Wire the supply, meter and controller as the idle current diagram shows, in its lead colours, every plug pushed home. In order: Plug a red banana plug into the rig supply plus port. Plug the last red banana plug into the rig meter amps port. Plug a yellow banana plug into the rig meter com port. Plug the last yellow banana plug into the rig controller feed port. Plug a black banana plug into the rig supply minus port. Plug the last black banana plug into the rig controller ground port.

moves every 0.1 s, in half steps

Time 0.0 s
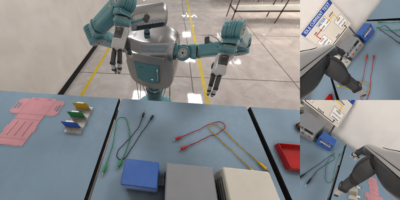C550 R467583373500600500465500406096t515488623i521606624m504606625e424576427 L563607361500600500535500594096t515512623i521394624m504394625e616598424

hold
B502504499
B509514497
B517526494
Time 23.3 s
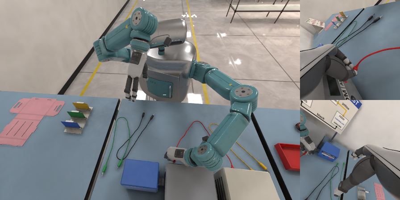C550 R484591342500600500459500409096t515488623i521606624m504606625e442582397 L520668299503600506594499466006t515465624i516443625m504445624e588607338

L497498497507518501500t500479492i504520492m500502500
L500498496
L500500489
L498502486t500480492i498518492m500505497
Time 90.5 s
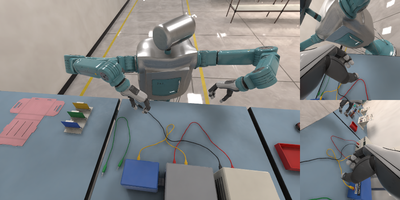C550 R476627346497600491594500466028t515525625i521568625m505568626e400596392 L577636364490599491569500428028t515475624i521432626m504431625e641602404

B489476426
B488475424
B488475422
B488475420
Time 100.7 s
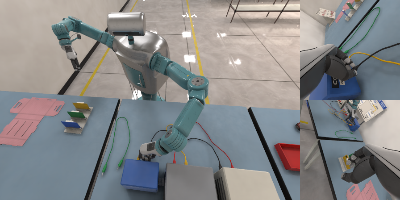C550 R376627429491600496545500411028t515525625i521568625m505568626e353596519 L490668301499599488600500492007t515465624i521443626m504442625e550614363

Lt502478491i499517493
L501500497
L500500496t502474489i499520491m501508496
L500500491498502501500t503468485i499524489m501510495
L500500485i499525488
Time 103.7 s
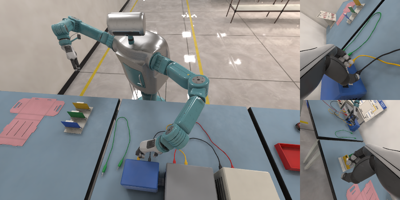C550 R376627429491600496545500411028t515525625i521568625m505568626e353596519 L490661301499599487600500490036t516478624i521429625m504427625e550613363

L511424580i500499500m500501500
L510430587
L508432584
L509438575
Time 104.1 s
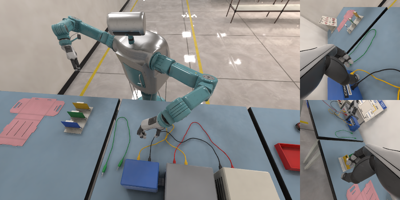C550 R376628429491600496545500411028t515525625i521568625m505568626e353596520 L493643321499599486600500491036t516479624i521427625m504428625e561617370

L507454556
L504472533
L502486514
hold
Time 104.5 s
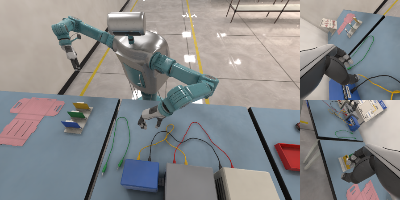C550 R376627429491600496545500411028t515525625i521568625m505568626e353596520 L494638327499599487600500491036t516479624i521427625m504428625e564619372

hold
hold
hold
hold
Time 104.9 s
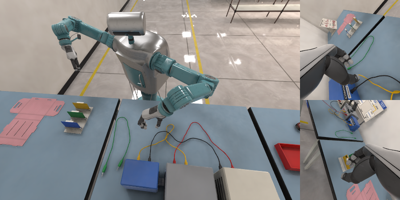C550 R376627429491600496545500411028t515525625i521568625m505568626e353596520 L494638327499599487600500490036t516479624i521427625m504428625e564619372

hold
hold
hold
hold
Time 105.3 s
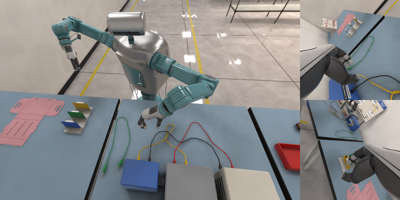C550 R376627429491600496545500411028t515525625i521568625m505568626e353596520 L494638327499599487600500490036t516479624i521427625m504428625e564619372

done
